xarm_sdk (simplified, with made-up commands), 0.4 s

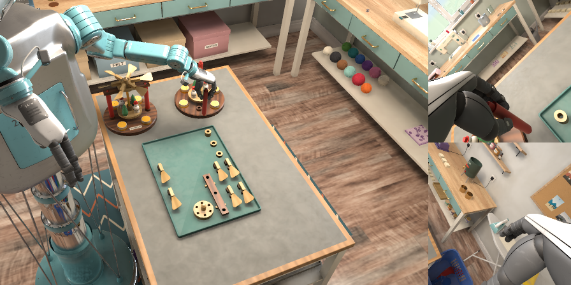R 440 -115 614, 0 0 -100, 100 -8 0, 96, tips 15 -12 123, 21 106 124, 4 106 125. L 173 627 156, 0 0 -100, -49 -87 0, 12, tips 16 -34 123, 24 -61 125, 7 -60 124. Base. Camera 966 -324 1208, -42 54 -73, 76 65 4
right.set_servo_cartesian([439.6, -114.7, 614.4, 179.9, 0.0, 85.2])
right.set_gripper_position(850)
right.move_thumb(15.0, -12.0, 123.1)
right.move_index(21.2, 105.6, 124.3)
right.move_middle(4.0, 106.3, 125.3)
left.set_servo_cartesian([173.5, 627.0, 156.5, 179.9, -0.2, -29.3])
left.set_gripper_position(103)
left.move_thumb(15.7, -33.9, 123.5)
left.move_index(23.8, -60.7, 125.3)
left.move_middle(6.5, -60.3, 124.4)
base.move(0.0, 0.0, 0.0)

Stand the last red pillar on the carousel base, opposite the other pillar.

right.set_servo_cartesian([439.6, -114.9, 614.5, 179.9, 0.0, 85.2])
left.set_servo_cartesian([114.3, 661.8, 155.5, 179.9, 0.0, -29.2])
left.set_gripper_position(0)
left.move_thumb(16.2, -41.6, 120.7)
left.move_index(22.9, -56.2, 124.0)
left.move_middle(6.4, -56.7, 122.8)
base.move(0.1, -0.2, 0.0)
